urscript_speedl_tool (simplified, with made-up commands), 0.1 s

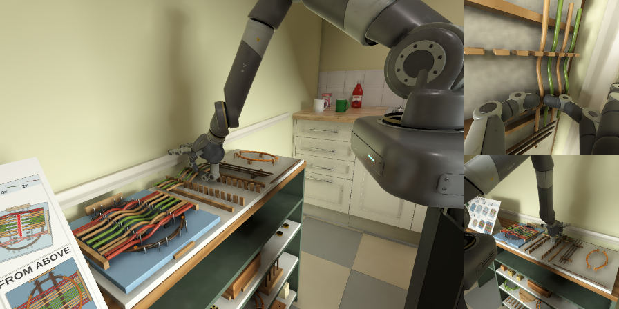R -141 348 866, -43 83 36, -70 -56 45, 6, tips 0 -16 158, 30 124 157, 0 14 160, -30 124 157. Base. Camera 390, -1 31 95, 100 4 0

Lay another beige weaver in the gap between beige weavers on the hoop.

speedl(in_tool([0.000, 0.000, 0.000, 0.00, 0.00, 0.00]), a=5)
rq_move(255)
set_thumb([0.000, 0.026, 0.000])
set_index([0.000, 0.000, 0.000])
set_middle([0.000, -0.025, 0.000])
set_ring([0.000, 0.000, 0.000])
set_base([0.000, 0.000, 0.00])
